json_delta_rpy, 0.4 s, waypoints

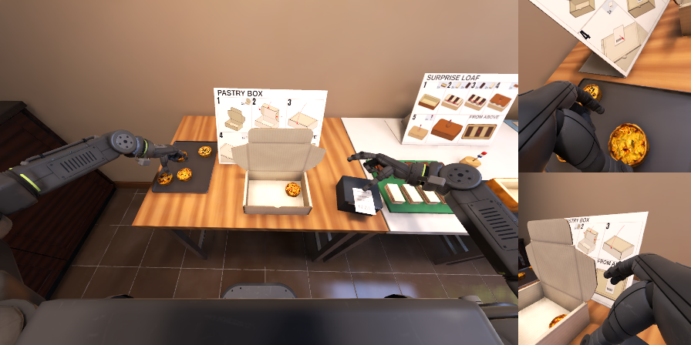R 442 -300 170, -4 78 -62, 93 25 26, 81, tips 13 -11 103, 20 89 104, 5 90 105, -8 34 56, -18 33 50. L 547 310 77, -8 -12 -99, -81 59 0, 47, tips 12 1 104, 12 -80 105, 5 -37 62, -8 -34 55, -18 -33 50. Base. Head 0 53. Camera 128 0 587, 61 0 -80, 0 -100 0

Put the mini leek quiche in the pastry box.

{"right": {"position": {"x": -0.2, "y": -0.1, "z": 0.1}, "thumb": {"thumb_x": -0.1, "thumb_y": 0.2, "thumb_z": 0.1}, "ring": {"ring_x": 0.3, "ring_y": -0.4, "ring_z": 0.3}, "little": {"little_x": 0.2, "little_y": 0.0, "little_z": -0.1}}, "left": {"position": {"x": 2.5, "y": 2.3, "z": -4.8}, "rotation": {"roll": 0.1, "pitch": -0.2, "yaw": -0.2}, "thumb": {"thumb_x": 0.0, "thumb_y": 0.2, "thumb_z": 0.0}, "index": {"index_x": 0.0, "index_y": -1.1, "index_z": 0.0}, "middle": {"middle_x": 0.0, "middle_y": -0.1, "middle_z": -0.2}, "ring": {"ring_x": -0.1, "ring_y": -0.1, "ring_z": -0.5}, "little": {"little_x": 0.4, "little_y": -0.2, "little_z": -0.2}}, "base": {"forward": 0.0, "left": 0.1, "turn_left": 0.0}}
